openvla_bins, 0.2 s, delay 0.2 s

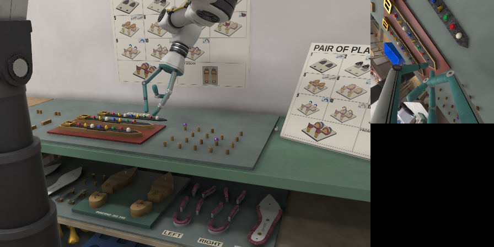R -104 -37 1117, -38 92 -11, 92 39 -1, 38, tips 0 -18 200, -38 -22 123, -12 7 200. Base. Camera 361, -3 -95 -30

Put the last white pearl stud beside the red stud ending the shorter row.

163 128 125 143 87 111 55 128 128 128 128 128 128 128 128 128 128 128 128
